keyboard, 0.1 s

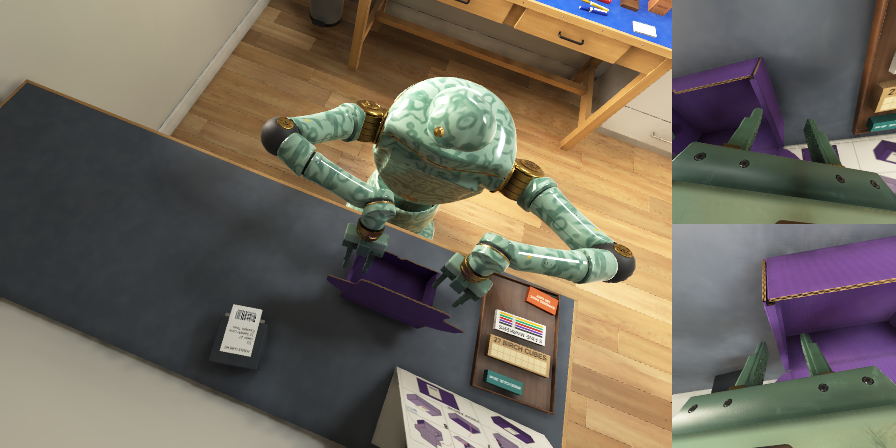R 150 906 256, -15 86 -48, 96 0 -28, 45. L 391 876 179, -15 96 -25, 68 -8 -73, 59. Base. Camera 1780, 10 92 38, 99 -10 0

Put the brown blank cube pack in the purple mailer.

R> a4 r6 w6 i3 q5 z3 L> d10 r1 w1 i1 e6 l2 z4
